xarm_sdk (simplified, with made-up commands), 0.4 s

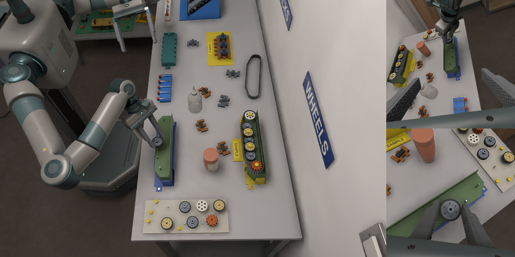R 585 -344 139, 37 -27 -89, -59 -81 0, 45. L 485 -5 331, 26 -71 -66, -96 -16 -22, 128. Base. Camera 845 -901 1122, -10 53 -84, 99 10 -6
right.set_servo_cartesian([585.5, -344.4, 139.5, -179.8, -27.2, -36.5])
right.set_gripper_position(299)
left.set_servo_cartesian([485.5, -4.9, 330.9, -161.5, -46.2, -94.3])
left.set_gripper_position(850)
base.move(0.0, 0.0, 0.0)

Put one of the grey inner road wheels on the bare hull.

right.set_servo_cartesian([579.4, -325.1, 128.9, -179.9, -26.8, -36.3])
right.set_gripper_position(233)
left.set_servo_cartesian([485.6, -4.6, 331.0, -161.5, -46.2, -94.4])
